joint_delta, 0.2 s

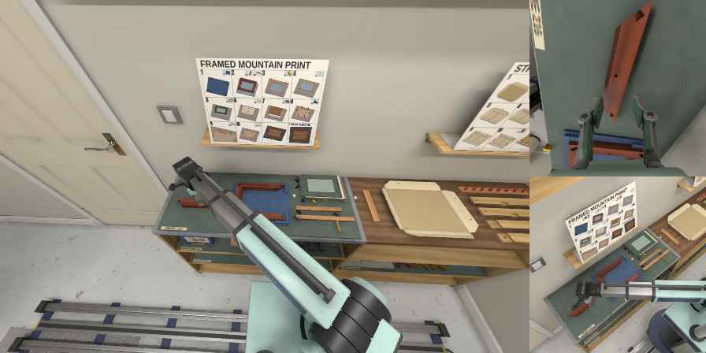R joints -47 86 114 114 -2 -85 -58, 524 505 61, 4 0 -100, 96 27 4, 47. Torso joints 664. Base. Head 2 50. Camera 32 173 829, 64 3 -77, 4 -100 0

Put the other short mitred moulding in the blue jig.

R487494513513516492652500
